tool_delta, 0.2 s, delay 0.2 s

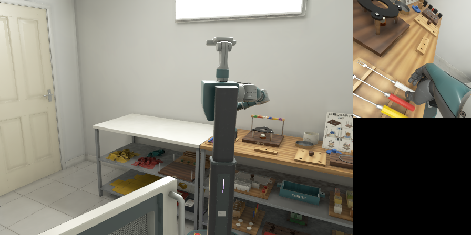R 432 659 2038, -10 98 16, 85 17 -50, 23, tips 15 27 125, 21 65 126, 4 65 126, -12 65 122, -28 68 109. Base. Camera 1523, 0 23 97, 100 -1 0

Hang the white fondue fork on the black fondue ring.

R499500502500500500491t500502500i500498500m500498500r500498500l500499500 B500500500
